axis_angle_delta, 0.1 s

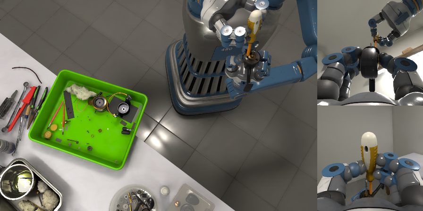R 411 -176 469, 87 47 11, 48 -84 -24, 11, tips 0 -17 107, 16 18 109, -15 16 109. L 414 -126 324, 5 -17 98, -33 -93 -14, 23, tips 0 23 115, 15 -22 117, -15 -22 117. Camera 687 -402 901, -31 4 -95, 14 99 0

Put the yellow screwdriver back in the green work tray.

right position: 0.1 -0.1 0.2; gripper: 0.0; thumb: 0.0 0.8 -0.5; index: -0.1 -0.7 -0.4; middle: -0.1 -0.6 -0.4
left position: 0.0 0.0 0.1; rotation: -0.63 -0.78 0.06 0.1; gripper: 0.7; thumb: 0.0 -1.6 -0.9; index: -0.9 1.3 -0.7; middle: 0.9 1.3 -0.7
